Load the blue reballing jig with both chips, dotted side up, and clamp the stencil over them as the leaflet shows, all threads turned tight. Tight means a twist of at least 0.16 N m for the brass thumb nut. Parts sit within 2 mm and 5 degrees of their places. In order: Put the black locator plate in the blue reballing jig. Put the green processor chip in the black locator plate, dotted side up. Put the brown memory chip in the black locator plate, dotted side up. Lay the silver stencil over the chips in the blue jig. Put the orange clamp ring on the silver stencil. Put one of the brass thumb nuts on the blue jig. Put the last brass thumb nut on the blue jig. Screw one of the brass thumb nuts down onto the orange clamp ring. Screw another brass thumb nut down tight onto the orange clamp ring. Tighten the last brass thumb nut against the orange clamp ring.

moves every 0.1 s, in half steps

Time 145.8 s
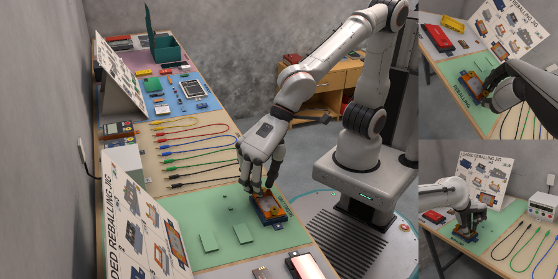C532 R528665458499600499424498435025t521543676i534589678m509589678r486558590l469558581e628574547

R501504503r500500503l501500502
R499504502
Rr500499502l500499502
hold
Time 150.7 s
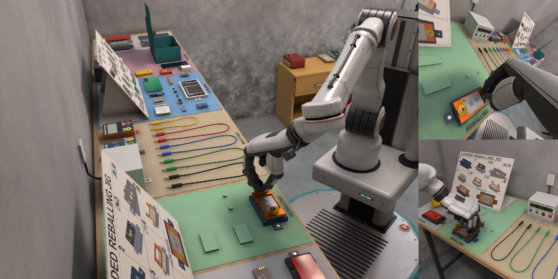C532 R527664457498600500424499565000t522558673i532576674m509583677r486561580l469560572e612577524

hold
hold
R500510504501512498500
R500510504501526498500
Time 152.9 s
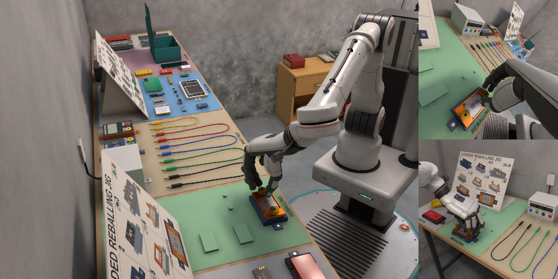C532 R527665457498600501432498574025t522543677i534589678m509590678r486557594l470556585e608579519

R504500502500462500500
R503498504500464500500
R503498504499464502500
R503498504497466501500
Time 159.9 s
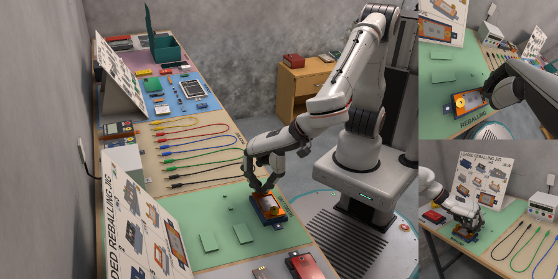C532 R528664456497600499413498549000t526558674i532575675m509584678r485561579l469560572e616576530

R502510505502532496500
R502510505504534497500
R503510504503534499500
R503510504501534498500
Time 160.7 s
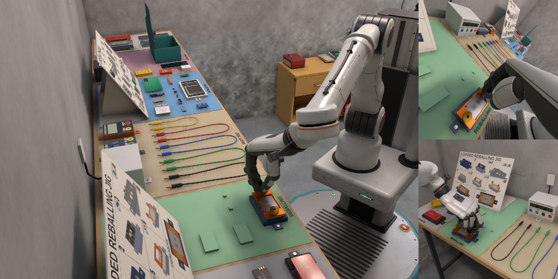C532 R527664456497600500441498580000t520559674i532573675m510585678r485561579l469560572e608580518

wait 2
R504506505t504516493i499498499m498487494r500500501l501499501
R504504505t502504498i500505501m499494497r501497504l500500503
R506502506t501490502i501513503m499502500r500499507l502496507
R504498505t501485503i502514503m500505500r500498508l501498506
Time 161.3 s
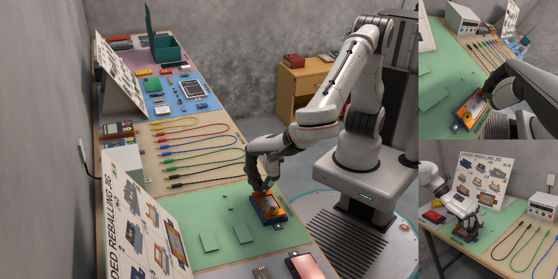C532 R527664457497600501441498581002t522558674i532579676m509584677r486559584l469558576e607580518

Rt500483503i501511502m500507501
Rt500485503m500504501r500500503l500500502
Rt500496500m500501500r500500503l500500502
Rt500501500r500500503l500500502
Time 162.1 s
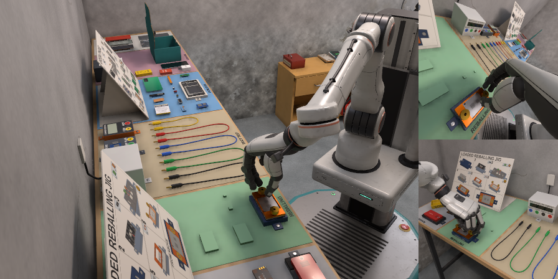C532 R527664457499600501433499574025t522543677i533589678m509590678r486557593l470557583e609579520

R504498502498464499500l500499501
R503498504499464502500l500499501
R503498504499464502500
R503498504500464500500
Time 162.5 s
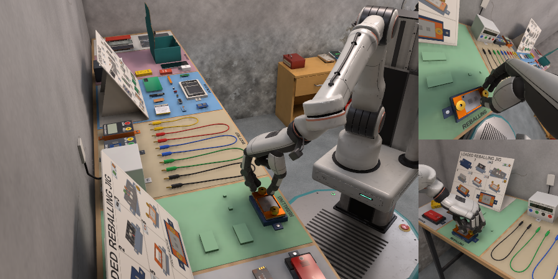C532 R528664457499600501415499552025t522543677i533589678m509590678r486557594l469555584e614576528

R501498503500464500500
R501500503497466501500
R501498503497466501500
R503498504499464502500
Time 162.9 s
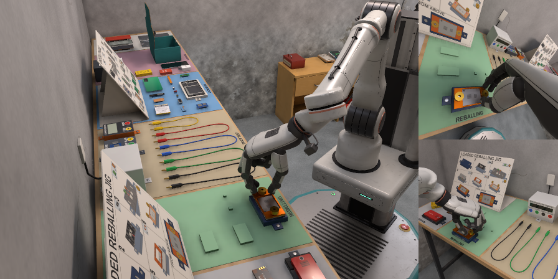C532 R528665457499600500404499527025t522543677i533589678m509590678r486557594l469555584e618575535

R503498504499464502500
R501498503497466501500
R501498503497466501500
R501500503498466499500
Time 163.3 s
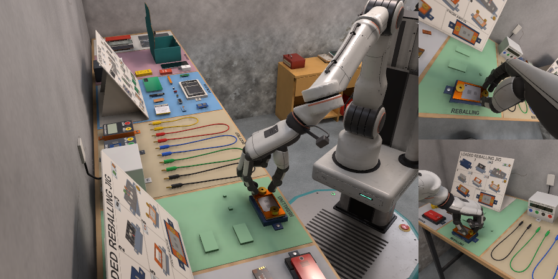C532 R528665457499600500400499500025t522543677i533589678m509590678r486557594l469555584e623574542

R501500503500464500500
R501498503497464501500
R503500504498464499500
R501498503498466499500
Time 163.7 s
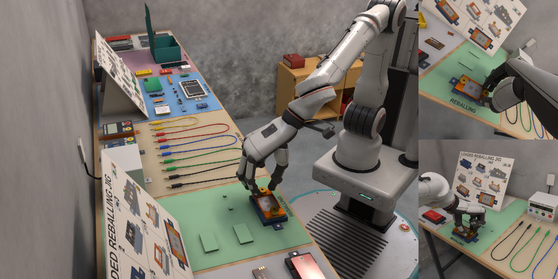C532 R529665457499600500404499473025t522543677i533589678m509590678r486557594l469555584e626574546

R501500503498466499500
R501498503497464501500
R501498503497466501500
R499500502498466499500
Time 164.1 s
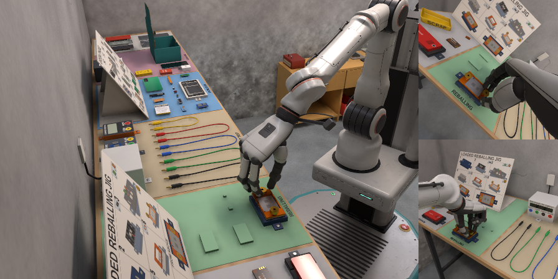C532 R529665458499600499415499448025t522543677i533589678m509590678r486557594l469555584e628574548

R499500502498468499500
R499502502498480499500
R501504503
hold
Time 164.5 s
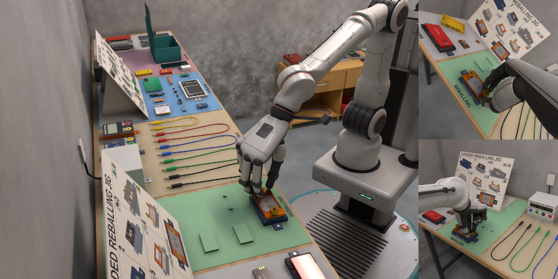C532 R529665458499600499424499435025t522543677i533589678m509590678r486557594l469555584e628574547

hold
hold
Rt500505500i500495500m500495500
hold
Rt500505500i500495500m501500500
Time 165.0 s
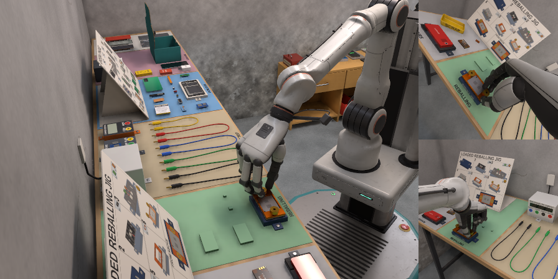C532 R529665458499600498424498436019t522547677i533586678m509588678r486557594l469555584e628574547

Rt500505500i500499500m500501500
R502500501t500501500m500498500
Rt501510496i499494498m499492497r500500498l501500499
Rt502518493i498489496m499488495r500500496l501501496
Rt502520493m499488495r500500496
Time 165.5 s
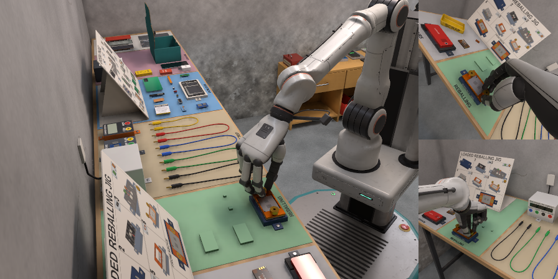C532 R529666458500600498424499436015t522550676i533585678m509587678r486557593l470555584e628574547

Rr500500496l501501496
Rt501519494i499490497r500500496l501501497
Rr500501496l501501497
Rr500501496l500501497
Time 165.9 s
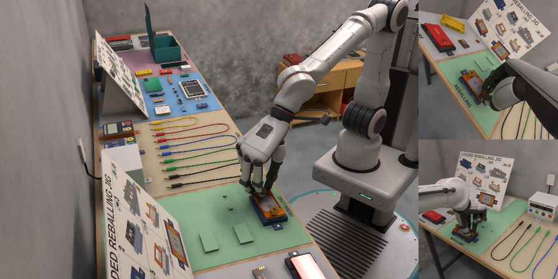C532 R529666458500600498424499436013t522550676i534583678m508586678r486557587l470557578e628574547

hold
Rt501520493m500489495r500501496l500501497
Rm500488495r500501496l500501497
R502500501500506500500t501521492i497490496l500501497
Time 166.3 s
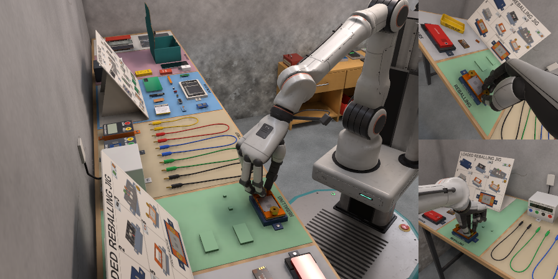C532 R529666458500600498423499436013t522551676i534583678m509587678r486558582l470559574e628574547

R502502501500520500500t501522492r499502498
R500502500500532500500t502523492i497489496m499487495
R500502500502534501500t502526491i498487496m499485494r499502499
R499502502502534501500r500502499
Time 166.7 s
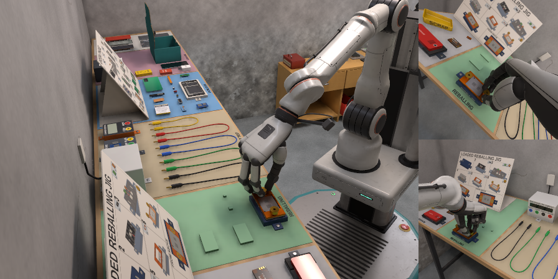C532 R529666457500600498412499452012t520551676i533583677m508587678r486560580l469559573e628574548

R499502502502534501500t505526491
R499500502502534501500t506526490m500485493
R498500504502534501500
R496502503502534501500
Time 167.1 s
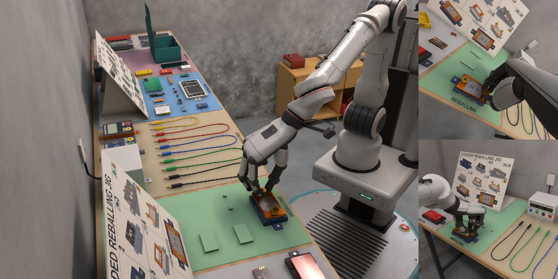C532 R529666457499600499403499475011t517552675i534581677m509587678r486561580l469559572e626574546

R496500503502534501500
R497500505500536500500t511526490i497491496m499483492
R497500505500536500500
R497500505503528499500
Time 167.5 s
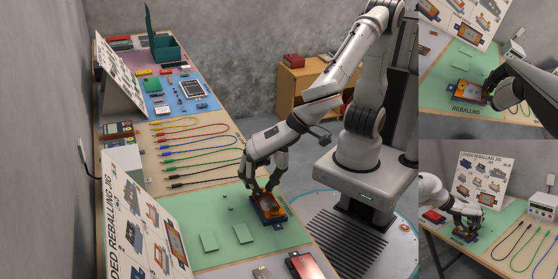C532 R529665457498600498400498501010t515552675i534580677m509586678r486561580l469559572e623574542

Rt514526490
Rt505516494i498494498m499490496
Rt505517494
Rt505518493i498493497m500489495
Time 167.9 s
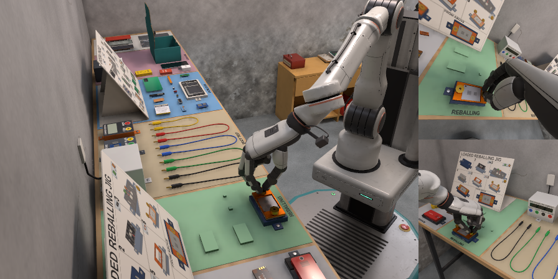C532 R528664457498600499400498506000t519559673i533578676m508583677r486561580l469559572e622574541

R501510503501510498500
R501510503501522498500
R501510503501532498500
R501510503501534498500
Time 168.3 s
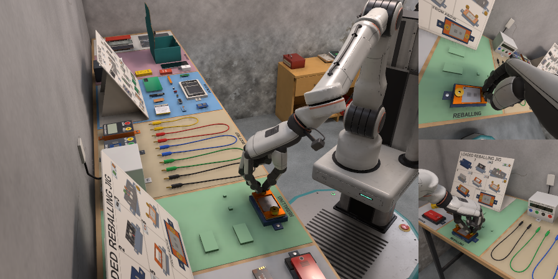C532 R528664457498600499402498521000t517559673i533577675m509583677r486561580l469559572e620574538

R502510501501534498500
R502510501501534498500
R501508503501536498500
R501508503502536496500
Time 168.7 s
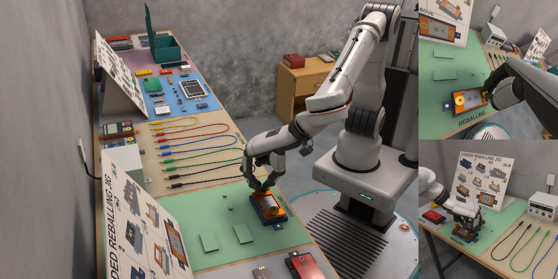C532 R528664457498600499410498544000t514560673i532576675m510584677r486561580l469559572e616575531

R501508503502536496500
R502508501501534498500
R502508501501536498500
R503508504502536496500
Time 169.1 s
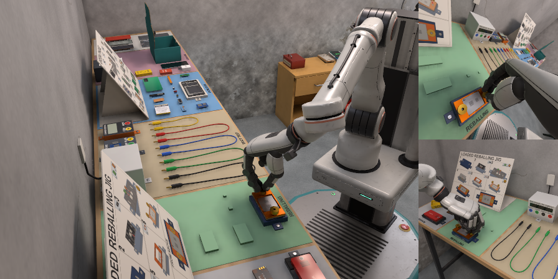C532 R527665457498600500425498566000t511560672i532575674m510584677r486561580l469559572e611578524

R503506504502528496500
R505506503501514498500
hold
hold
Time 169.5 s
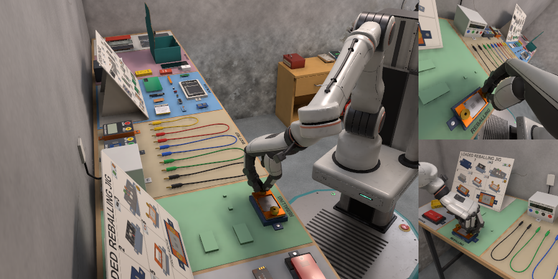C532 R527665457498600501433498574000t509561672i532574674m510584677r486561580l469559572e609579520

R504504505t513515495i499497499m498488495
R504500505t512508498i500501500m498492496r500499502l501499502
R504498505t509494502i501509502m499500499r500498504l501499505
R504496505t507485504i501514504m500505501r500497512l502496508
R503494504t508482505i501515504m500506502r500497510l501498509
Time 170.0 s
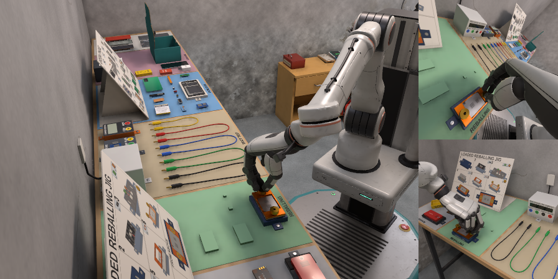C532 R528664457499600501433498574006t516556673i533582676m509585676r486559585l470557577e609579520

Rt507483504i500507502l500499506
Rt505494501i500502500r500500503l500500503
R501500503t502500500r500500502l500500502
R501498503t499502500
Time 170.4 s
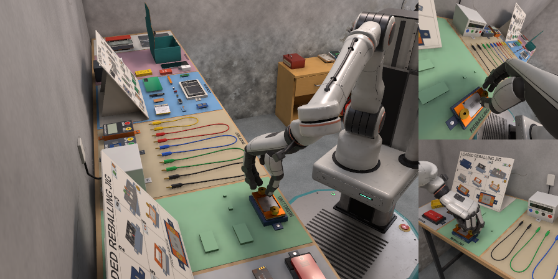C532 R528664457499600501433499575026t522542677i534589678m509590678r486557593l470556584e609579520

R502484501500498500500
R501470498500494500500
R504478493498480499500
R505492487498466499500
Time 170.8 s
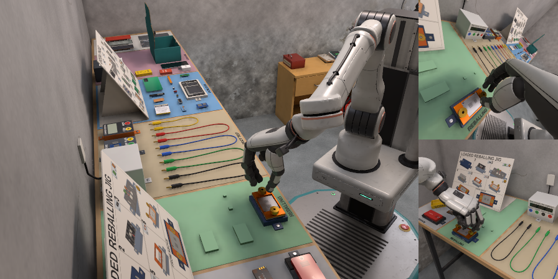C532 R528660456499600501428499570025t521543677i534589678m509590678r486557594l470556585e610578522

R506498485500460500500
R507498483499458502500
R507500483499456502500
R507500483497456501500
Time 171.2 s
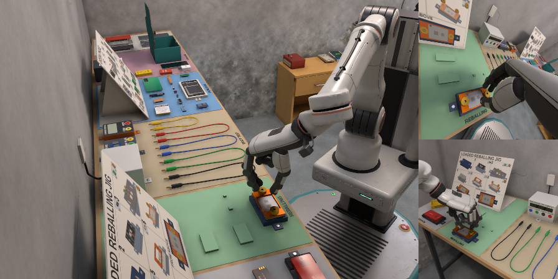C532 R529660452499600501410499544025t521543677i534589678m509590678r486557594l470556585e615576528

R507498483497456501500
R509498484497456501500
R507500483497456501500
R507498483497458501500
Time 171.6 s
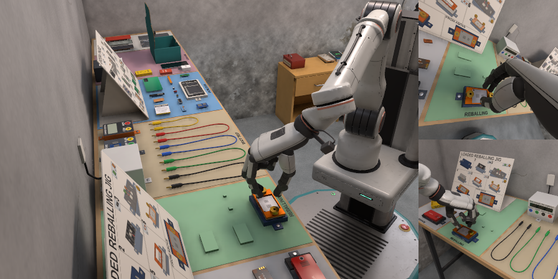C532 R531661448499600500401499511025t521543677i534589678m509590678r486557594l470556585e619575535

R507498483498458499500
R507498483497456501500
R505500482497456501500
R507500483497456501500
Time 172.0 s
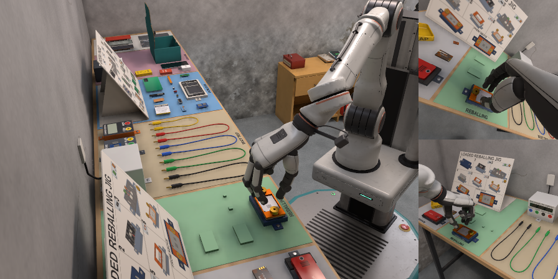C532 R532661443499600500402499478025t521543677i534589678m509590678r486557594l470556585e621574539

R507500483497456501500
R507498483497456501500
R504498484498458499500
R504500484498462499500
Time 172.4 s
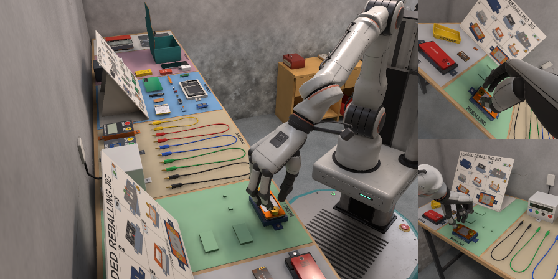C532 R534661439499600500415499448025t521543677i534589678m509590678r486557594l470556585e622574541

R504510488498472499500
R504520493498482499500
R501522498498492499500
R501516503
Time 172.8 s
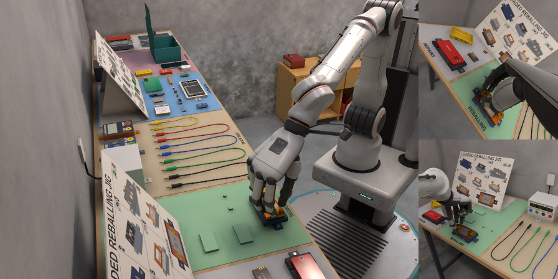C532 R534664437499600499424499435025t521543677i534589678m509590678r486557594l470556585e621574540

R501508503
Rt500504500i500498500m500496500
Rt500506500i500496500m500494500
Ri500496500m500494499
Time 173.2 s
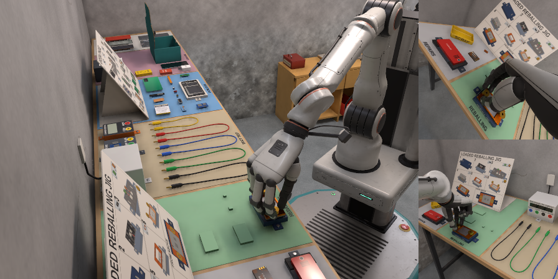C532 R534666437499600499424499435020t521546677i534588678m509587679r486557594l470556585e621574540

Rt500505500i500495500m500499499
Rt500500499i500495500
Ri500498500
Rt501512496i499496498m500493497r500500498l500500498
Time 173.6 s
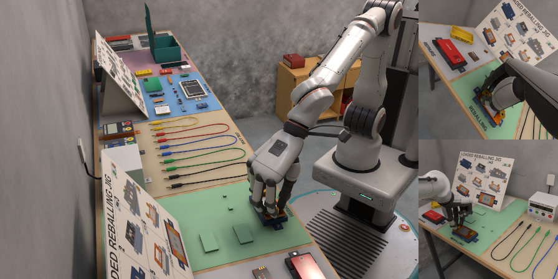C532 R534666437499600499424499435017t521547677i534584679m509587678r486557594l470556585e621574540

R501500503t502523493i498492496m500488495r500500496l501500496
Ri498491497r500500496
Rt502521494i498491497r500500496l501501496
Rt502521493i498490497m499488496r500500496l501501496
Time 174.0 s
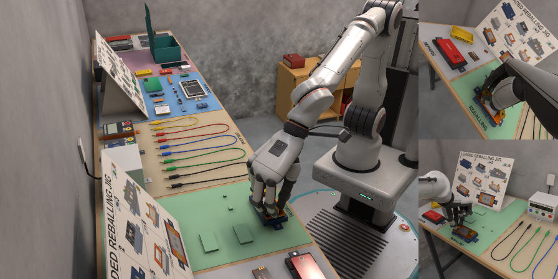C532 R534666437499600499424499435014t522550676i534584678m509586678r486557589l470556580e621574540

Rt502522493r500500496
Rm499488495r499501496l500501497
Rt502523492i498489496r499501496l500501497
Rt502524491i498488496m500487494r499501496l500501497
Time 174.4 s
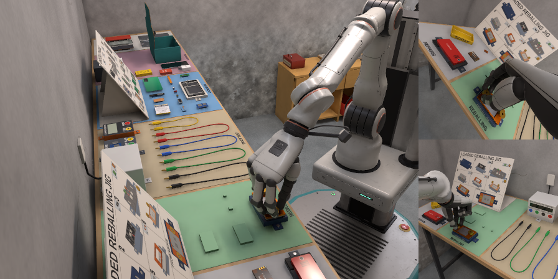C532 R534666437499600499424499435013t522550676i534584678m508586678r486558584l470558576e621574540

R500500500500502500500t503529489i498486495m500485493r500501497l500501497
R500502500500514500500r500502497
R500502500500528500500i497487495l500501498
R500502500500534500500r499502498
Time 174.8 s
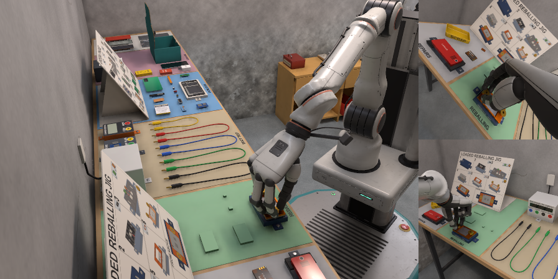C532 R534666437499600499417499444013t522550676i534583678m509585678r486559580l469559573e621574540

R500502500500534500500
R500502500500536500500
R500502500502536501500
R499502502502534501500
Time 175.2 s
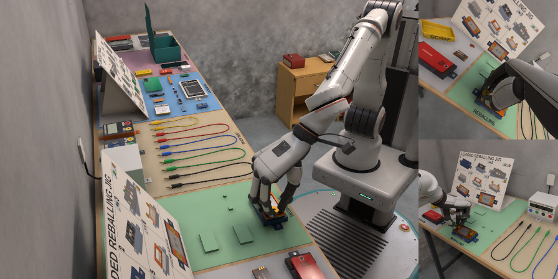C532 R534666437499600499406499467013t521550676i534583677m509586678r485560579l469559572e620574537

R499502502500534500500
R499502502500534500500
R499500502502536501500
R499502502502536501500
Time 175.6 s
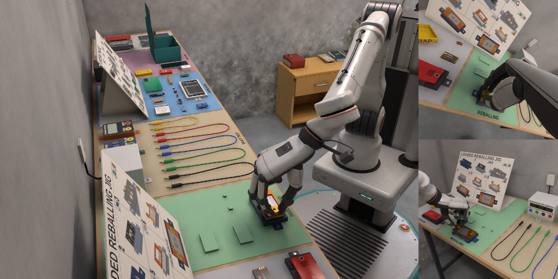C532 R535666437499600499400499491013t520550676i534583677m509586678r485560579l469559572e618575532

R499502502502532501500
R498500504502520501500
R498500504
Rt507528490i498489496m499483493r500501500
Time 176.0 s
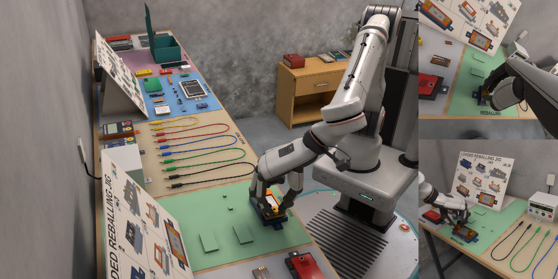C532 R534666437498600499400498507012t519551676i534582677m509587678r485560579l469559572e616576528

hold
R498500504500504500500
R498500504500516500500
R498500504500526500500
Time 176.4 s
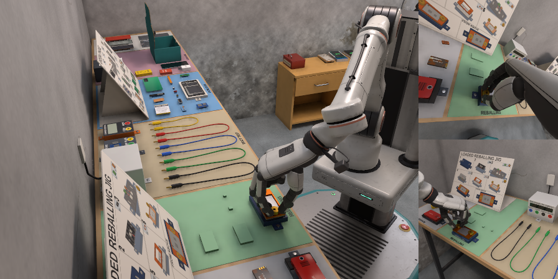C532 R534666437498600499401498514012t520551676i534581677m509586678r486561580l469559572e616576527

R498500504501532498500
R498500504501534498500
R498500504500534500500t507528489
R498500504500534500500
